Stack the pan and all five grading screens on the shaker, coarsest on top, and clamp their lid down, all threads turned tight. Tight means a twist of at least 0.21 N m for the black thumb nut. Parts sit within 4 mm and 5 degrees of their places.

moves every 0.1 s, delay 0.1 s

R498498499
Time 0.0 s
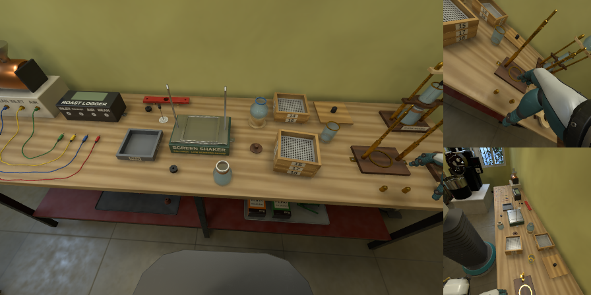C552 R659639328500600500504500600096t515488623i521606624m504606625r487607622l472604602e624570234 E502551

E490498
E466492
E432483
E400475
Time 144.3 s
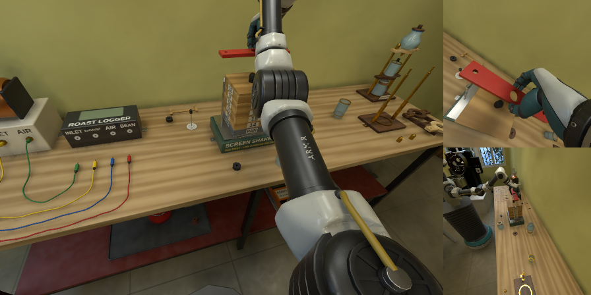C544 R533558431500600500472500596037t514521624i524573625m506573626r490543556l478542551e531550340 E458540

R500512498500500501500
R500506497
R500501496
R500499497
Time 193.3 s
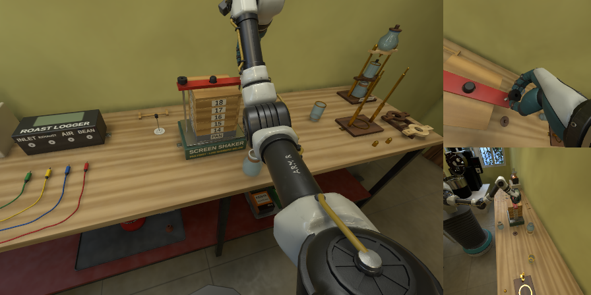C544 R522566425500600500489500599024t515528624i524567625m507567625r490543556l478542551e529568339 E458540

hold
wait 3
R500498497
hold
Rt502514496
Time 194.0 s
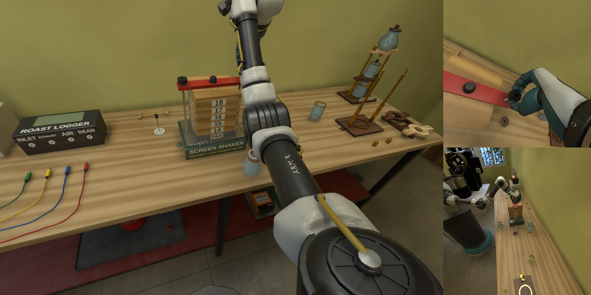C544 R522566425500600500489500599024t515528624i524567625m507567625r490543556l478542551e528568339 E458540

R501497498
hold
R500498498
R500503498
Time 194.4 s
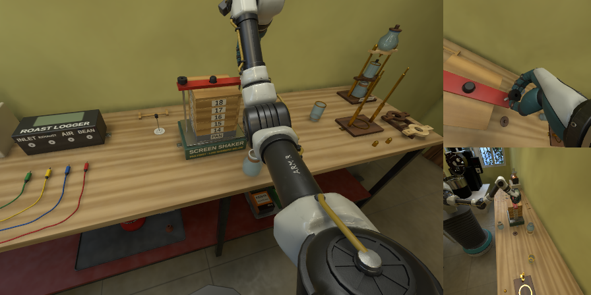C544 R522566425500600500489500599024t516528624i524567625m507567625r490543556l478542551e529568339 E458540

R501508499
R501511499
R500510498
R500508498
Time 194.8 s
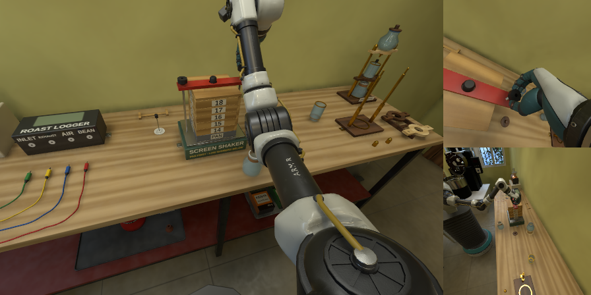C544 R523570425500600500489500599024t516528624i524567625m507567625r490543556l478542551e530570339 E458540

R500505498
R500504498
R500503498
R500502498
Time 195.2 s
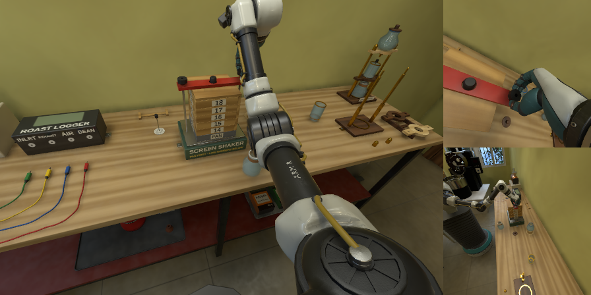C544 R523573425500600500489500599024t516528624i524567625m507567625r490543556l478542551e532573338 E458540

R500503498
R500503498
R500502498
hold
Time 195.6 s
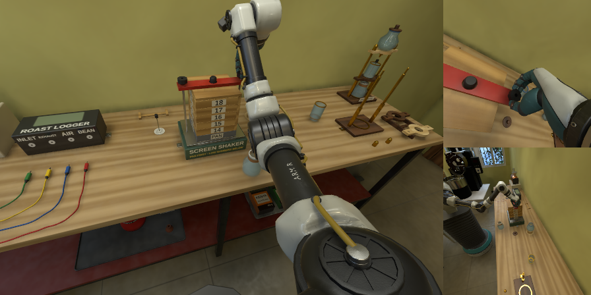C544 R523575425500600500489500599024t516528624i524567625m507567625r490543556l478542551e533575338 E458540

hold
Rt500507498i499496499m500496499
Rt499500500i500499500m500499500
Rt500498500i500502500m500502500
R500500498t500496500i500504500m500504500
Rt500489500i500511500m500511500r500499502l500499501
Rt500488500i500512500m500511500r501497503l501498505
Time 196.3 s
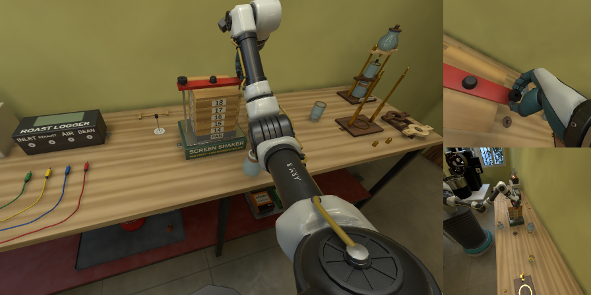C544 R523576425500600500489500599030t516524624i524570625m507570625r490543556l478542551e533575338 E458540

Rt499492500i500507500m500507500r500498506l500499504
Rr500499504l501498504
Rr500500503l500499504
Rr500500502l501499504
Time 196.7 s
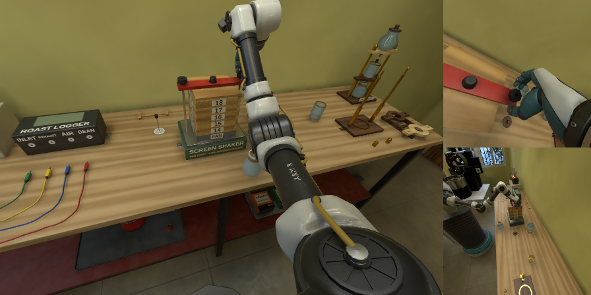C544 R523576425500600500489500599049t515515624i524579625m507579625r490540561l478539556e533575338 E458540

R499498505r500500502l500501503
R498497516r500500502l501500502
R494497518r500500502
R490497510500500500500r500500502
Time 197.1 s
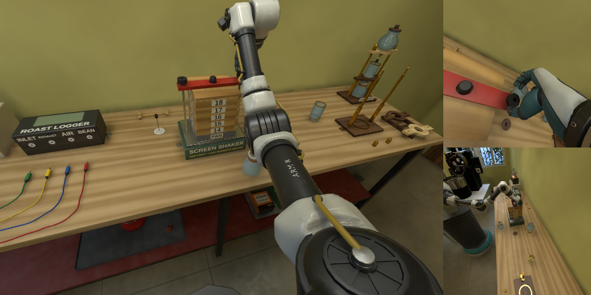C544 R522575430500600500489500599054t514510624i524579625m507579625r490540564l479539559e530572339 E458540

R489498506t501509500
R490498508t503513500
R494498510t504517500
R499498512t501521499
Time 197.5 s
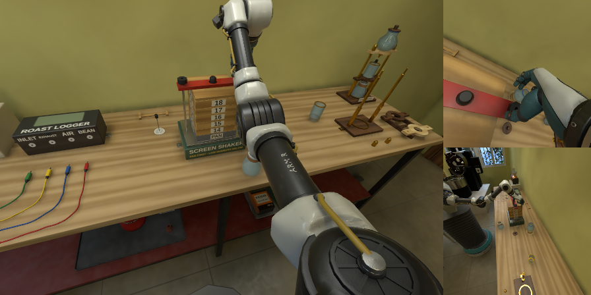C544 R518575433500600499489501599061t517503624i524579625m507579625r490540566l479539560e524566340 E458540

R506498510t498520499
R512498506t495513499
R515498501t494506499
R515497497t495500500
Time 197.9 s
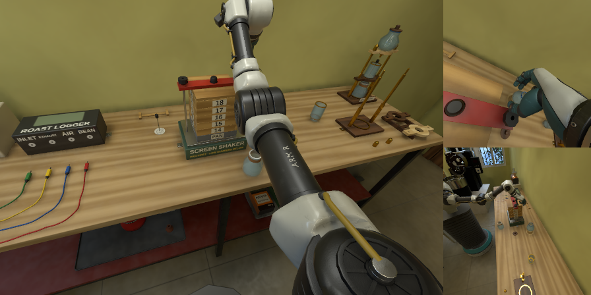C544 R521576437500600500489500599039t517525623i524579625m507579625r490540566l479539560e523559340 E458540

R512497493t496496500
R508498490t498492501
R504499488t500490501
R500499487t501487502
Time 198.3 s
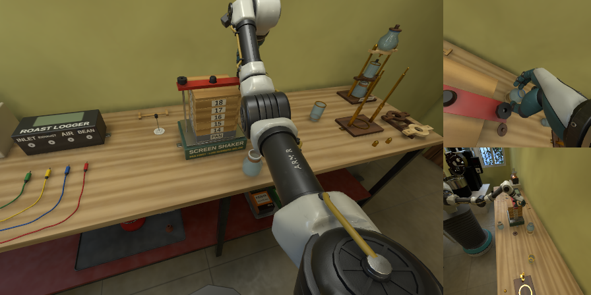C544 R525575435500600500489500599037t513526623i524579625m507579625r490540566l479539560e526562340 E458540

R494499486t503485502
R489499488t505485501
R485499491t508487501
R482498496t511493501
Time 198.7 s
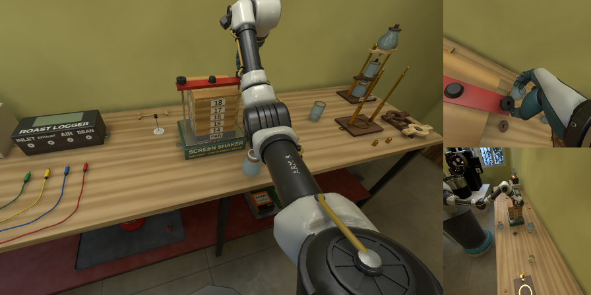C544 R523575431500600500489500599052t507512624i524579625m507579625r490540566l479539560e528568339 E458540

R483498502t512500501
R487499507t511506500
R494498510t506510500
R501498510t502511500
